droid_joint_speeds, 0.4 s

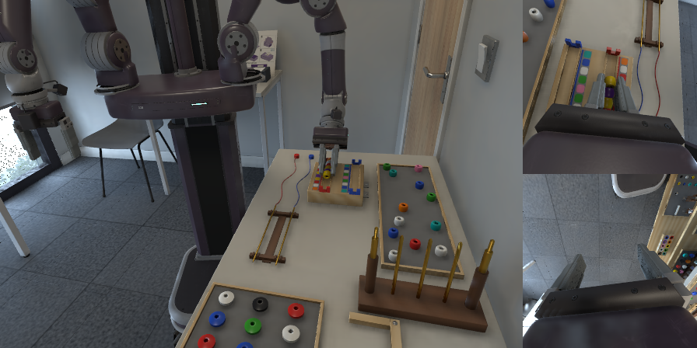R joints 17 4 32 122 0 23 -17, 316 -266 203, 0 0 -100, 0 100 0, 94. L joints 88 23 75 79 75 46 5, 223 414 59, 69 -17 -70, -24 -97 0, 21. Torso joints 772. Base. Camera 1039 290 519, -87 -6 -49, -3 100 -8

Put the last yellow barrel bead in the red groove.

[0.00, 0.00, 0.00, 0.00, 0.00, 0.00, 0.00, 0.00, 0.00, 0.00, 0.00, 0.00, 0.01, 0.01, 0.00, 0.67, 0.000, 0.000, 0.000, 0.000]
